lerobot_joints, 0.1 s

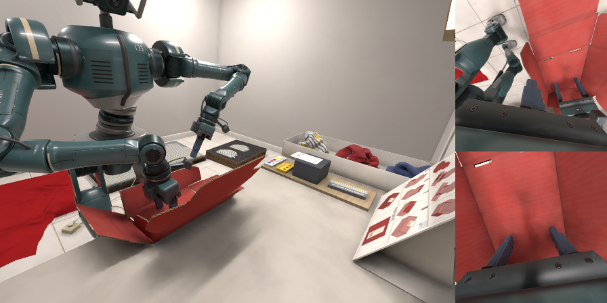R joints 50 22 -73 92 -122 82 -28, 421 -32 816, -1 17 -99, 100 4 0, 73. L joints 84 64 -107 130 -92 53 -58, 312 149 918, -6 -42 -90, 87 -47 16, 0. Torso joints 440. Base. Camera 889 -302 1223, -63 69 -37, 72 69 7
{"right_j1.pos": 49.7, "right_j2.pos": 22.4, "right_j3.pos": -72.9, "right_j4.pos": 92.5, "right_j5.pos": -121.9, "right_j6.pos": 82.3, "right_j7.pos": -28.3, "right_grip.pos": 66, "left_j1.pos": 83.5, "left_j2.pos": 63.7, "left_j3.pos": -107.0, "left_j4.pos": 129.8, "left_j5.pos": -92.2, "left_j6.pos": 53.0, "left_j7.pos": -58.2, "left_grip.pos": 0, "t1.pos": 439.5, "forward.pos": 0.0, "left.pos": 0.0, "turn_left.pos": 0.0}

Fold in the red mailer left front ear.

{"right_j1.pos": 49.1, "right_j2.pos": 22.0, "right_j3.pos": -73.4, "right_j4.pos": 90.5, "right_j5.pos": -122.4, "right_j6.pos": 80.8, "right_j7.pos": -29.3, "right_grip.pos": 67, "left_j1.pos": 80.9, "left_j2.pos": 68.0, "left_j3.pos": -107.6, "left_j4.pos": 131.7, "left_j5.pos": -94.0, "left_j6.pos": 48.9, "left_j7.pos": -52.7, "left_grip.pos": 0, "t1.pos": 439.2, "forward.pos": 0.0, "left.pos": 0.0, "turn_left.pos": 0.0}
